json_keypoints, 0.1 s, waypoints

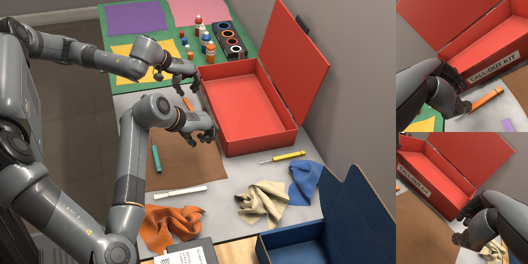R 535 -78 113, 15 2 -99, 98 14 15, 25, tips 17 26 123, 25 67 125, 6 67 124, -13 40 66. L 569 182 72, 11 1 -99, -99 -11 -11, 24, tips 17 -26 124, 25 -67 124, 6 -67 124, -13 -40 67. Base. Camera 300 -844 971, 20 67 -72, 96 -28 1
{"right": {"points": [517.2, -81.0, 231.1, 513.4, -81.4, 109.2, 556.9, -75.1, 115.9], "thumb": [16.8, 26.2, 123.4], "index": [25.4, 67.5, 124.7], "middle": [5.6, 66.9, 124.2], "ring": [-13.1, 40.1, 66.4]}, "left": {"points": [556.1, 180.0, 191.8, 547.2, 179.0, 70.1, 590.9, 184.0, 74.9], "thumb": [16.8, -26.3, 123.7], "index": [25.4, -67.3, 124.3], "middle": [5.6, -66.8, 124.1], "ring": [-13.1, -40.1, 67.1]}, "base": [0.0, 0.0, 0.000]}

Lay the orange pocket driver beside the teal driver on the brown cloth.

{"right": {"points": [572.9, -106.9, 236.9, 574.1, -106.9, 114.9, 616.4, -97.7, 123.2], "thumb": [16.4, 26.3, 123.3], "index": [25.6, 67.0, 124.6], "ring": [-13.3, 40.1, 66.5]}, "left": {"points": [556.2, 179.7, 179.9, 547.2, 178.6, 58.3, 591.0, 183.7, 63.0], "thumb": [16.9, -26.0, 123.7], "index": [25.3, -67.2, 124.1], "middle": [5.6, -66.1, 123.6], "ring": [-13.1, -40.1, 67.2]}, "base": [0.0, 0.0, -0.001]}
